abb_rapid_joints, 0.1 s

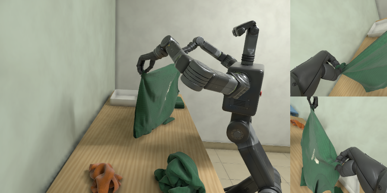R joints 98 67 -67 99 108 -68 -11, 478 -267 456, 18 18 -97, 67 69 25, 0, tips 17 46 121, 23 61 125, 3 61 125, -13 55 122, -28 56 109. L joints 127 68 -99 115 77 -69 46, 480 286 456, 26 -2 -97, -96 8 -26, 0, tips 16 -45 121, 16 -59 125, 4 -58 125, -12 -52 122, -28 -54 110. Torso joints 362. Base. Camera -83 1329 678, 45 -85 -29, -88 -48 5
T_ROB_R: MoveAbsJ [97.8,67.0,-67.0,98.6,107.8,-68.2,-10.8], vmax, fine, tool0;
T_ROB_R: g_MoveTo 0.2;
T_ROB_R: Set_thumb [17.2,45.6,121.4];
T_ROB_R: Set_index [23.5,60.9,125.5];
T_ROB_R: Set_middle [3.5,60.8,125.1];
T_ROB_R: Set_ring [-12.6,55.2,121.6];
T_ROB_R: Set_little [-28.0,56.5,109.4];
T_ROB_L: MoveAbsJ [126.7,67.8,-99.2,114.7,76.7,-68.5,46.5], vmax, fine, tool0;
T_ROB_L: g_MoveTo 0.0;
T_ROB_L: Set_thumb [15.8,-45.3,121.0];
T_ROB_L: Set_index [16.0,-59.2,125.4];
T_ROB_L: Set_middle [4.1,-58.0,125.2];
T_ROB_L: Set_ring [-12.4,-51.8,122.0];
T_ROB_L: Set_little [-28.0,-54.2,109.6];
Set_torso [362.1];
Set_base [0.0,0.0,0.0];

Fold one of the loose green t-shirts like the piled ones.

T_ROB_R: MoveAbsJ [98.1,66.5,-66.6,96.5,108.4,-69.3,-12.5], vmax, fine, tool0;
T_ROB_R: g_MoveTo 0.0;
T_ROB_R: Set_thumb [19.9,73.3,105.2];
T_ROB_R: Set_index [20.2,40.4,117.0];
T_ROB_R: Set_middle [4.4,48.7,120.1];
T_ROB_R: Set_ring [-12.6,54.2,122.0];
T_ROB_R: Set_little [-28.0,56.4,109.5];
T_ROB_L: MoveAbsJ [127.3,67.5,-98.7,114.4,77.3,-70.0,46.3], vmax, fine, tool0;
T_ROB_L: Set_thumb [20.0,-72.5,105.1];
T_ROB_L: Set_index [19.2,-37.3,116.3];
T_ROB_L: Set_middle [4.7,-47.3,120.0];
T_ROB_L: Set_ring [-12.4,-51.7,121.9];
Set_base [0.1,-0.2,0.0];
